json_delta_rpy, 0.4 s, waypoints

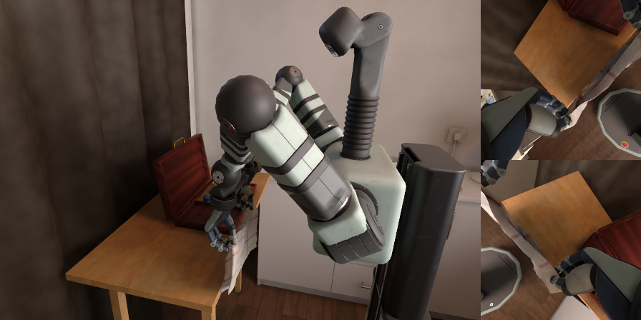R 330 -112 164, -50 0 -87, 87 0 -50, 0, tips 13 36 103, 18 48 105, 3 48 104, -11 44 102. L 335 85 166, -52 0 -86, -86 -1 52, 2, tips 14 -35 102, 18 -49 104, 3 -51 104, -11 -48 102. Base. Camera 147 720 637, 24 -91 -34, -97 -25 1

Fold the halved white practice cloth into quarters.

{"right": {"position": {"x": 4.4, "y": -0.3, "z": -54.8}, "rotation": {"roll": 0.0, "pitch": -0.8, "yaw": 0.0}, "thumb": {"thumb_x": 0.7, "thumb_y": 5.9, "thumb_z": -2.3}, "index": {"index_x": -0.6, "index_y": -4.7, "index_z": -1.3}, "middle": {"middle_x": 0.1, "middle_y": -1.4, "middle_z": -0.6}, "ring": {"ring_x": 0.0, "ring_y": 0.2, "ring_z": 0.0}}, "left": {"position": {"x": 2.3, "y": -0.1, "z": -54.9}, "rotation": {"roll": 0.0, "pitch": -0.8, "yaw": 0.0}, "grip": 0.00, "thumb": {"thumb_x": 0.0, "thumb_y": -3.1, "thumb_z": -1.1}, "index": {"index_x": -0.1, "index_y": 2.6, "index_z": -0.9}, "middle": {"middle_x": 0.0, "middle_y": 0.5, "middle_z": -0.1}, "ring": {"ring_x": 0.0, "ring_y": 0.1, "ring_z": 0.0}}, "base": {"forward": -0.1, "left": 0.1, "turn_left": 0.0}}
